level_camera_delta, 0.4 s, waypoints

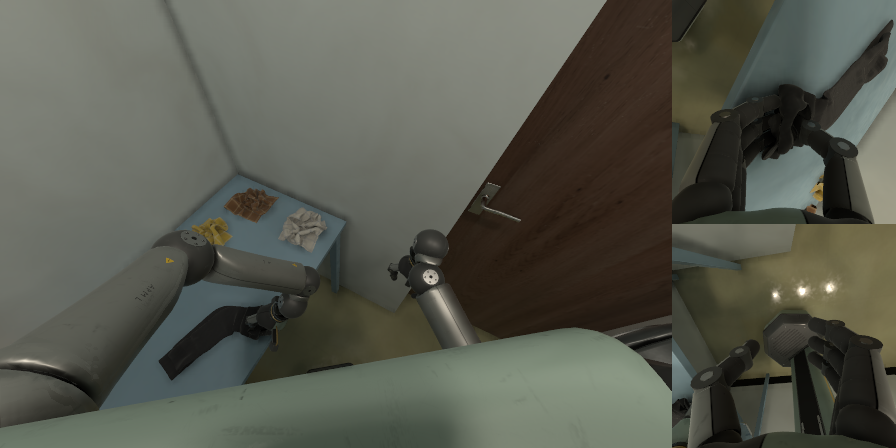R 217 723 292, 0 100 2, 85 1 -52, 57, tips 0 -38 145, 23 36 147, 0 36 147, -23 36 147. L -250 835 194, -58 81 -5, -81 -58 -4, 14, tips 0 17 145, 23 -13 147, 0 -14 146, -23 -13 146. Base. Head -9 54. Camera 1658, 0 81 58, 100 0 0

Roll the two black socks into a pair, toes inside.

R500500500500500500501t500500500i500501500m500500500r500500500 L500500500500500505486t500488496i500507498m500505499r500506499 B500500500
